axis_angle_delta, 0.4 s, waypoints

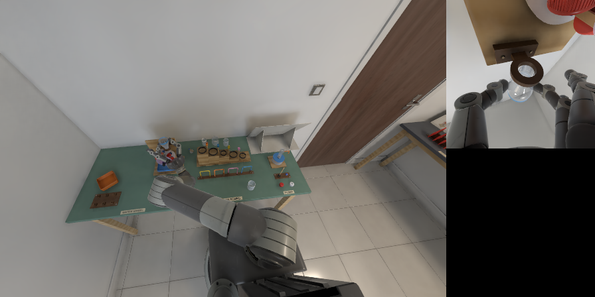R 658 418 284, 71 39 58, -40 91 -12, 46, tips 0 -36 176, 30 95 176, 0 33 178, -30 97 176. Base. Camera 15 146 998, 61 -9 -79, -14 -99 0

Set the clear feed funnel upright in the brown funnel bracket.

position: 0.0 0.1 -0.9; gripper: 3.1; thumb: 0.0 0.9 -0.2; index: 0.0 0.0 0.0; middle: 0.0 -1.3 -0.3; ring: 0.0 0.0 0.0
base: 0.0 0.0 0.0
